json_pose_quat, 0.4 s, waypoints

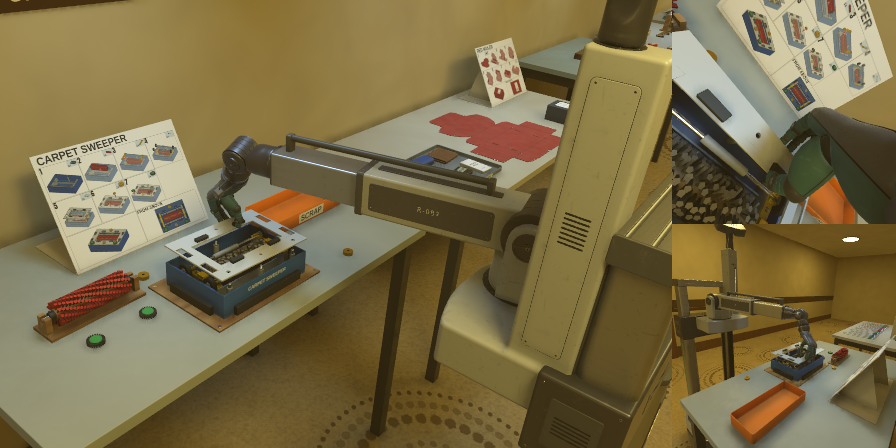R 782 93 113, -17 -26 -95, 98 1 -18, 39, tips 16 20 122, 21 74 123, 4 74 123, -12 67 119, -28 68 107. Base. Camera -285 1101 912, 52 -71 -48, -78 -62 8
{"arm": {"position": [0.782, 0.093, 0.113], "rotation": [0.028, 0.685, 0.712, -0.152], "gripper": 0.039, "thumb": [0.016, 0.020, 0.122], "index": [0.021, 0.074, 0.123], "middle": [0.004, 0.074, 0.123], "ring": [-0.012, 0.067, 0.119], "little": [-0.028, 0.068, 0.107]}, "base": [0.000, 0.000, 0.000]}

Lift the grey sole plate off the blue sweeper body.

{"arm": {"position": [0.782, 0.093, 0.116], "rotation": [0.025, 0.685, 0.712, -0.153], "gripper": 0.025, "thumb": [0.015, 0.043, 0.115], "index": [0.020, 0.058, 0.120], "middle": [0.004, 0.064, 0.121], "little": [-0.027, 0.068, 0.107]}}
